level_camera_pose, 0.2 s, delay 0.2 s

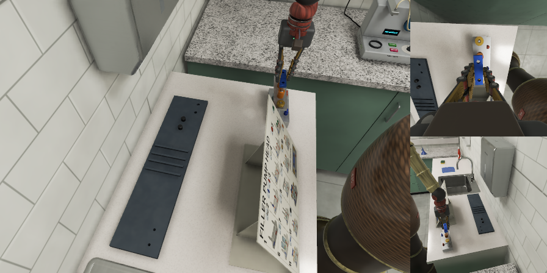R 255 595 693, 0 100 -1, 99 0 -16, 21. Base. Camera 779, -1 81 59, 100 1 0
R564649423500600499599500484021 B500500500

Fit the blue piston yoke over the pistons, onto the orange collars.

R565650424500600499599500485016
